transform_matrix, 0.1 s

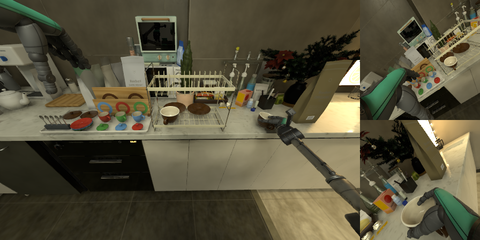R 720 -516 61, 89 28 -35, 30 -95 0, 76, tips 16 -2 125, 20 74 127, 3 105 125, -13 100 122, -27 91 109. L 419 250 397, 17 0 -99, -99 0 -17, 96, tips 15 12 123, 21 -106 124, 4 -106 125, -13 -107 122, -28 -104 102. Base. Head 0 30. Camera 138 0 472, 81 0 -58, 0 -100 0
right matrix: 0.336 0.301 0.892 0.720 0.109 -0.954 0.281 -0.516 0.935 0.003 -0.353 0.061; gripper: 0.076; thumb: 0.016 -0.002 0.125; index: 0.020 0.074 0.127; middle: 0.003 0.105 0.125; ring: -0.013 0.100 0.122; little: -0.027 0.091 0.109
left matrix: -0.001 -0.986 0.166 0.419 -1.000 0.001 0.003 0.250 -0.003 -0.166 -0.986 0.397; gripper: 0.096; thumb: 0.015 0.012 0.123; index: 0.021 -0.106 0.124; middle: 0.004 -0.106 0.125; ring: -0.013 -0.107 0.122; little: -0.028 -0.104 0.102
base: 0.000 0.000 0.000
head: 0.001 0.519

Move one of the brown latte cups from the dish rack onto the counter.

right matrix: 0.336 0.301 0.892 0.721 0.109 -0.954 0.281 -0.516 0.935 0.003 -0.353 0.059; gripper: 0.061; thumb: 0.014 0.034 0.125; middle: 0.005 0.070 0.122; ring: -0.013 0.093 0.123; little: -0.027 0.093 0.108
left matrix: -0.001 -0.986 0.167 0.419 -1.000 0.001 0.002 0.250 -0.002 -0.167 -0.986 0.397
head: 0.002 0.521
